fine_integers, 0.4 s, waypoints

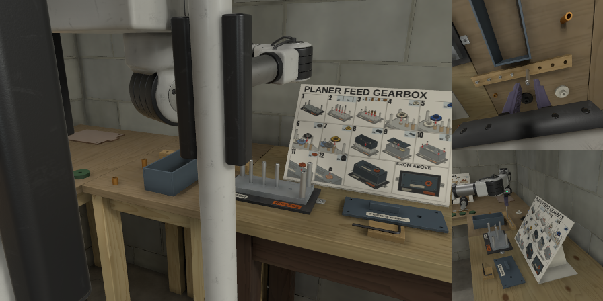R 697 216 133, 0 1 -100, -1 100 1, 26. Base. Camera -257 -343 399, 86 41 -31, 42 -91 -1
69689,21577,13326,120,-31406,-81,2577,0,0,0

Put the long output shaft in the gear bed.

69674,21615,9470,124,-31406,-96,2577,-6,-3,0
